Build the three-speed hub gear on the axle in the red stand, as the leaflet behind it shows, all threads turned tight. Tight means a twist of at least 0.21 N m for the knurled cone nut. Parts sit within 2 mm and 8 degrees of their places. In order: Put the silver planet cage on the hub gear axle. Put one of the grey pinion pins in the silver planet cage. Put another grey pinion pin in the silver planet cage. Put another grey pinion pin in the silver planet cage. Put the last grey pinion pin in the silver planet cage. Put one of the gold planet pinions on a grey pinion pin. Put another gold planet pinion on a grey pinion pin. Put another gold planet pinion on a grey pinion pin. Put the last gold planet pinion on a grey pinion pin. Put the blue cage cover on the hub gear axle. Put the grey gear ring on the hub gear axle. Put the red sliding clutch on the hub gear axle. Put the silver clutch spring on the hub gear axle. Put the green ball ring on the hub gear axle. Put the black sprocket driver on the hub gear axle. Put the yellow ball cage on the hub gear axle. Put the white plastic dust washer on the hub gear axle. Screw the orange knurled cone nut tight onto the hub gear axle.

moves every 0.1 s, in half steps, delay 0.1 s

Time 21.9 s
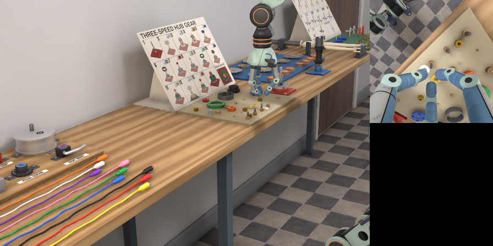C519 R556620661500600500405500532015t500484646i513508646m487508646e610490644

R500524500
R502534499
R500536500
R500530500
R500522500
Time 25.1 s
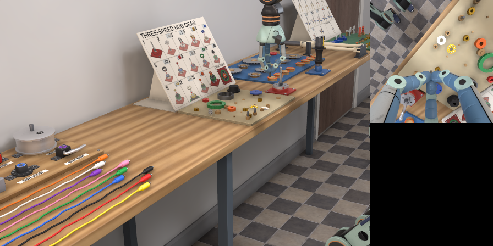C519 R568603684500600499409500542001t500491645i507504646m493504646e624484647

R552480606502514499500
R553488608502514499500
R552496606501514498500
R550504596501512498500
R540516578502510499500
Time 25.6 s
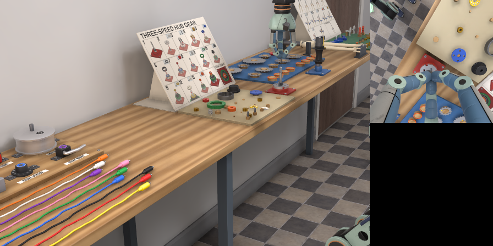C519 R582600710500600499415500552001t500491645i507504646m493504646e627485654

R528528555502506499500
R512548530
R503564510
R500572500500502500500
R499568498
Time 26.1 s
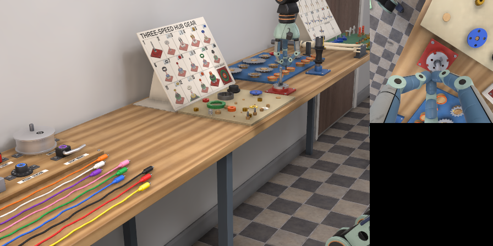C519 R587612720500600500417500556001t500491645i507504646m493504646e625492665

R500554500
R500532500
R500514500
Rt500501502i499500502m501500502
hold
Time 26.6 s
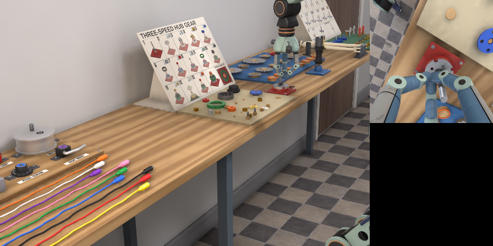C519 R587622720500600499417501556000t500492645i506503645m494503645e621497670

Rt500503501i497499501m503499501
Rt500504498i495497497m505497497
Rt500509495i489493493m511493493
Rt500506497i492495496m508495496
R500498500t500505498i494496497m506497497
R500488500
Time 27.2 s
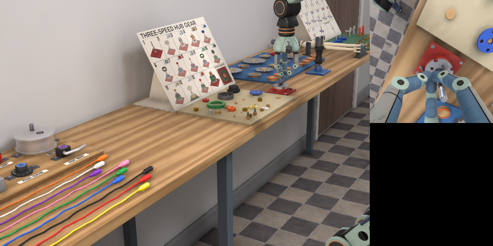C519 R587622720500600499417500556000t500493647i506503647m494504647e621497670

R500488500
hold
hold
Rt500503499i496498498m504498498
R500500500t500486504i510506503m490506503
Rt500461507i528517507m471516507
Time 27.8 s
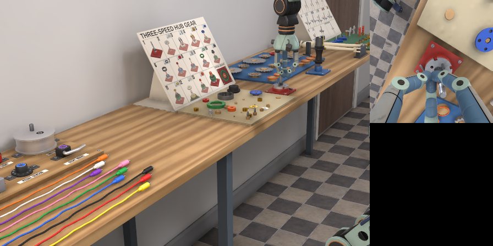C519 R587621720500600499417500556003t500490648i508504648m492505648e621496669

Rt500440502i551530503m446531502
Rt500446496i551529497m446531496
Ri536520494
Rt500484495i520511493
Rt500492497
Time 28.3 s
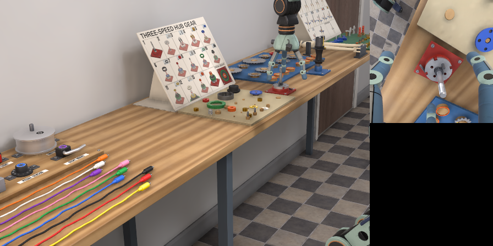C519 R587621720500600499417500556136t500424649i565537650m433539649e621496669

Rt500494498i504503498
Rt500497499m499501499
R502500499500498500500
R508500500500490500500t500502500
R517500501500476500500
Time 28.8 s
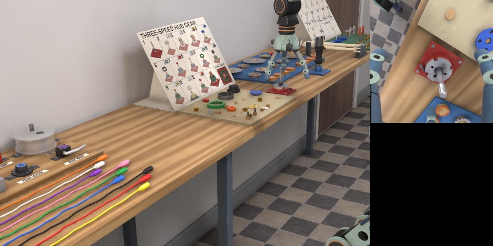C519 R588621720500600499415500553142t500417646i571541647m429541647e622496669

R530500502500458500500t500501500
R540500501500442500500
R546500502500426500500
R551504503500416500500
R553510504502414499500
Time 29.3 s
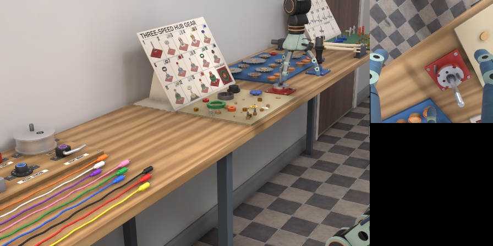C519 R597621721500600499400500505142t500418646i571541647m429541647e625494669

R551514503502420499500
R544518500499432498500
R534522501499448498500
R521524500500470500500
R511522501500486500500
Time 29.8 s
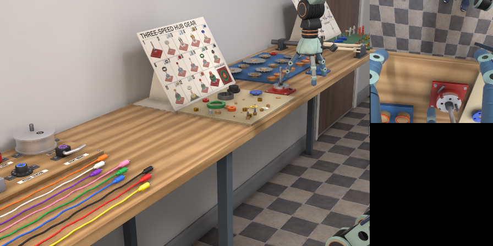C519 R609626721500600500417500445142t500418646i571541647m429541647e629494671

hold
hold
hold
hold
R500510500
R500518500
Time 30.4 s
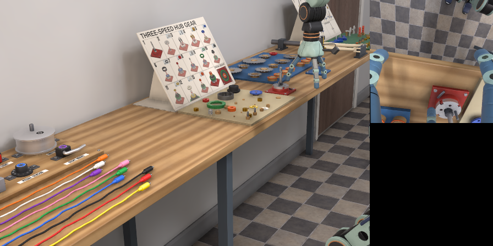C519 R610628721500600500418500442142t500418646i571541647m429541647e629495672

R498522499
R498520499
R499514498
R499510496
R500506494
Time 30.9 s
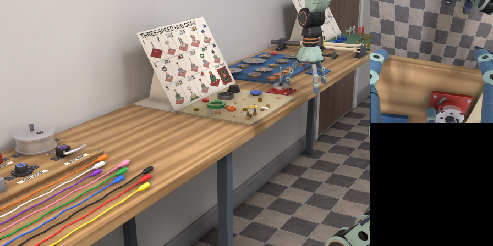C519 R609633721500600500418500442142t500418646i571541647m429541647e628497675

R502504493
R504502493
R504500493
R504498493
R504500493
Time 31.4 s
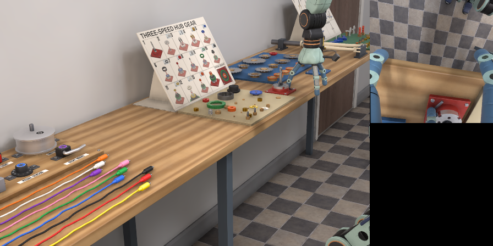C519 R610633719500600500418500442142t500418646i571541647m429541647e628497675

R502500493
R503500495
R501500498
hold
hold
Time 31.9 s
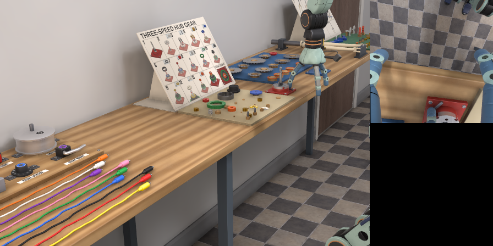C519 R611633717500600500418500442142t500418646i571541647m429541646e628497674

R501500498
R500498494
R500498494
R501500496
R503500495
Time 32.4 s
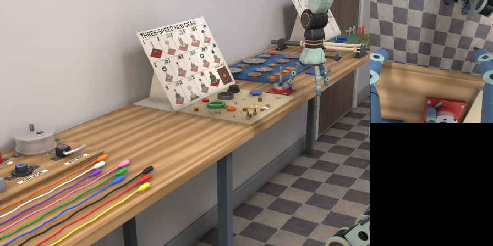C519 R611633716500600500418500442142t500418646i571541647m429540647e628496674

R502500493
hold
R499500496
hold
hold
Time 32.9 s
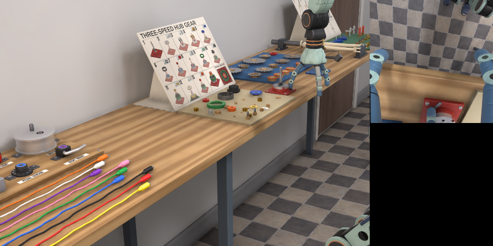C519 R611633715500600500418500442142t500418646i571541647m429540647e628496673

hold
Rm499501500
hold
R501502498
R501502496
R500500494
R500500494m500502500
R500500494
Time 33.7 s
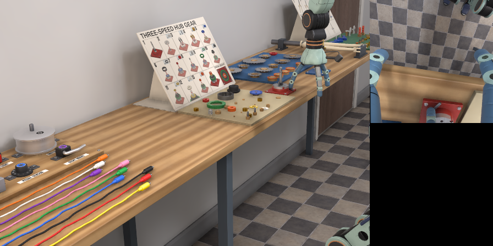C519 R611633714500600500418500442142t500418646i571541647m428540647e628495673

hold
R499500496m501501499
hold
hold
hold
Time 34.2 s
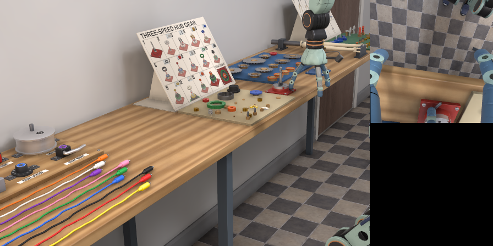C519 R611633713500600500418500442142t500418646i571541647m430541646e628495672

Rm499500500
Rt500503500i497498500m504497500
R500498500t500513500i490494500m511493500
R500496500
R500492500500504500500t500510500i491495499m510494500
R500490500500510500500t500506500i491495499m510494500
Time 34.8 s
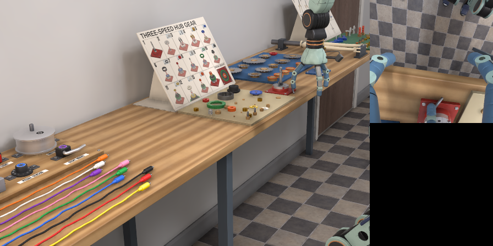C519 R611633713500600500418500443123t500430647i561536647m440535647e628495672

R500490500500518500500t500505500i491494500m511494500
R500488500500526500500t500505500i490494500m510494500
R500488500500536500500t500506500i489494500m510494500
R500490500500546500500t500508500i490494500m510494500
R500492500500554500500t500509500i490494499m510494497
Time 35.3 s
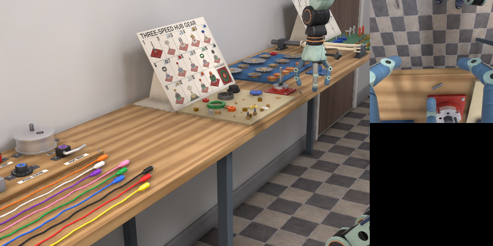C519 R611630713500600500406500465094t500440647i546527647m456526647e629493670

R500494500500560500500t500509500i490494495m510494493
R500496500500566500500t500509500i490494491m512493487
R500498500500572500500t500508500i488493488m510494489
R500498500500576500500t500511494i490494491m509495494
R500498500500582500500t500512490i491495495m509495498
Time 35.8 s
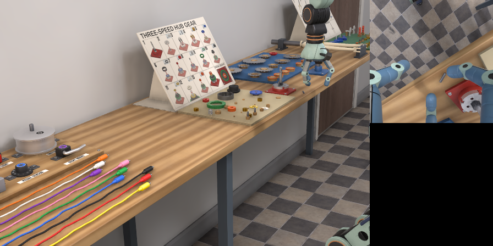C519 R611628713500600500406500534054t500456645i527515634m474515633e630492669

R500498500500584500500t500512487i492495498m511494499
R500500500500584500500t500512491i489494499m509495499
R498500501500588500500t500509496i495497500m505497500
R498500501500588500500t500507499i496498500m503498500
R494500502500590500500t500505500i497498500
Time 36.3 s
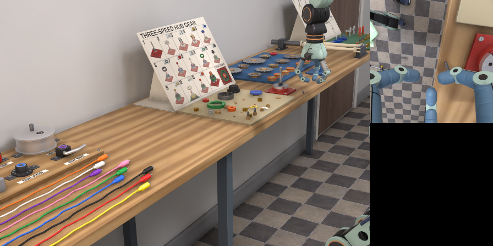C519 R611628713501600500461500592025t500474633i517510633m485509633e630492669

R492500502501590502500t500504500
R488500501501586502500t500507500i498499500
R486500502500584500500
R484500502500580500500t500505500
R482500503500576500500t500501498i497498498m503498498
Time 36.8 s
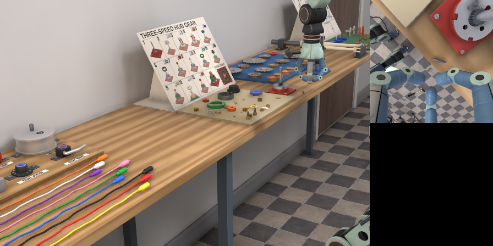C519 R608628714500600500533500594017t500482633i514508633m486508633e629493669

R482500503500572500500t500502500i500500499m500501500
R480502503500566500500i501500500m500501500
R480502503500558500500t500501501m499501501
R480502503500552500500
R480502503501544502500
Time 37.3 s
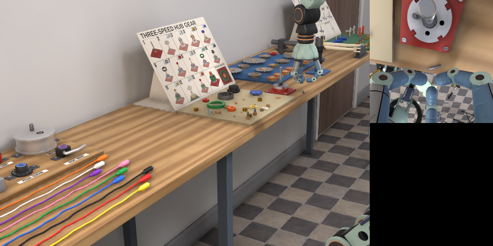C519 R603628715501600500582500557015t500484633i514508632m487508632e626494670

R480502503501536502500
R480502503500526500500
R482502503500516500500
R482502503
R484502502500502500500
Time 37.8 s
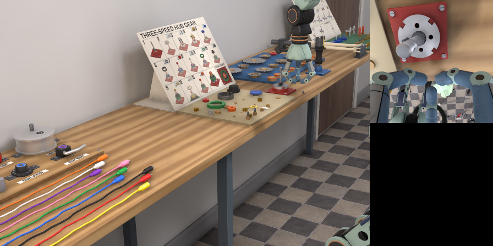C519 R597629716500600500594500533016t500484633i514508632m486508633e623496670

R488504501
R490504501
R492502502
R494502502
hold
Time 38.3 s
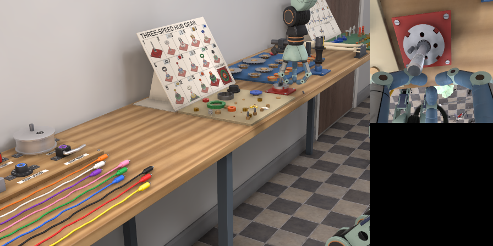C519 R595630716500600500595500533016t500484633i514508632m486508633e622497671

hold
hold
R506498500t500498500i501501501m498501500
R513498501500496500500
R518496503500486500500i501501500
R522496504500472500500
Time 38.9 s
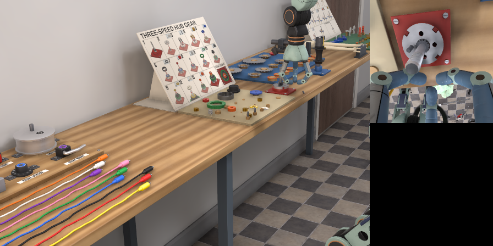C519 R596630716500600500594500534018t500483633i515508633m485509633e622497671

R526498505500452500500
R527500507500436500500
R525500508500424500500
R521500507500412500500
R516500506499402498500
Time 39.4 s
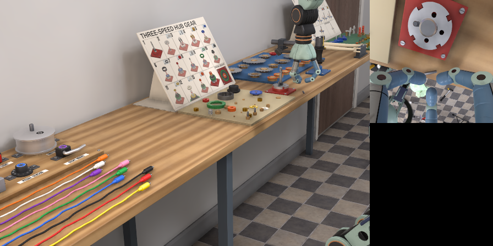C519 R603629718500600500560500580019t500482633i515509632m485509633e626496672

R510502506499398498500
R503502503500398500500
R501502502500398500500
R499504502500404500500
R497504503500408500500
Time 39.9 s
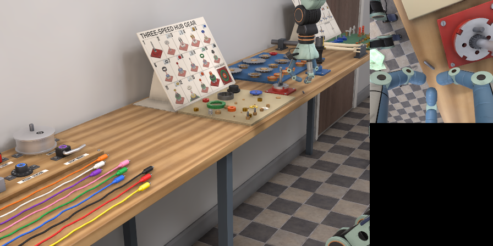C519 R605629719500600500477500597019t500482633i515509632m485509633e626496672

R497504503500420500500
R497504503500434500500
R495504504500452500500
R495504504500470500500
R499502502500486500500
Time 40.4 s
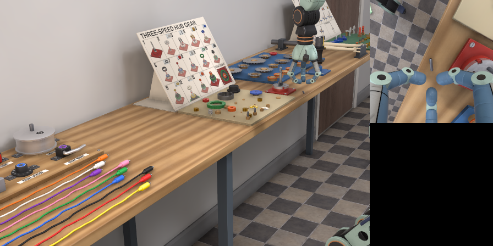C519 R604631720500600500420500561019t500482633i515509632m485509633e626497673

R500500500
hold
hold
R500514500
R502528499
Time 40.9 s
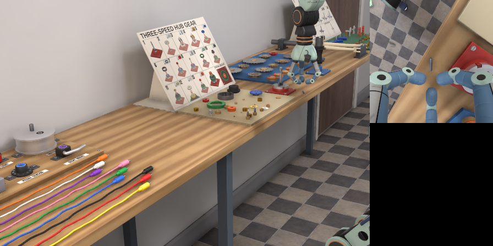C519 R604632720500600500417500556019t500482633i515509632m485509633e625498674

R502534499500498500500
R500532500
R500524500
R500512500
R500506500
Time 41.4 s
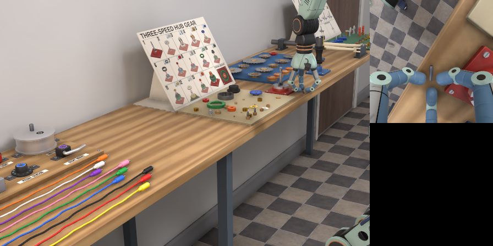C519 R604639720500600500416500555019t500482633i515509632m485509633e623502678

hold
hold
Rt500506500i496498500m504497500
hold
Rt500505500i496498500m504497500
Rt500505500i496498500m505497500
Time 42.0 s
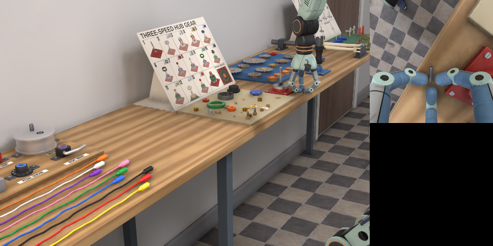C519 R604639720500600500416500555012t500487633i513507633m487507633e623502678

Rt500505500i496498500m505498500
Rt500505500i496497500m505498500
Rt500500499i500499500m505497500
Rt500501499i498498499m501499499
Rt500504497i496497496m503498496
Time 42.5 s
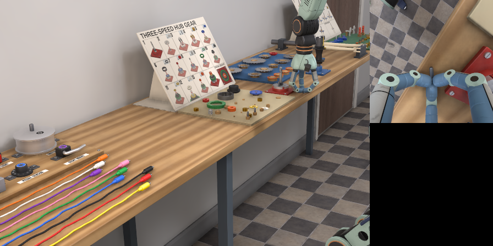C519 R604639720500600500416500555002t500491633i509506633m494504633e623502678

Rt500505497i495497496m503498496
Rt500505497
hold
hold
hold
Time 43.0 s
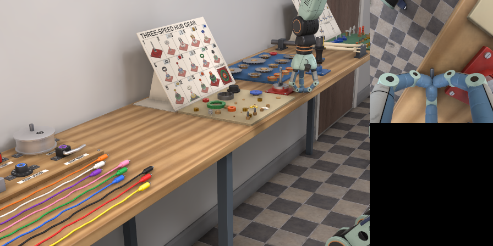C519 R604639720500600500416500555001t500492633i508506633m494504632e623502678

R500498500
R500494500
R500490500
hold
hold
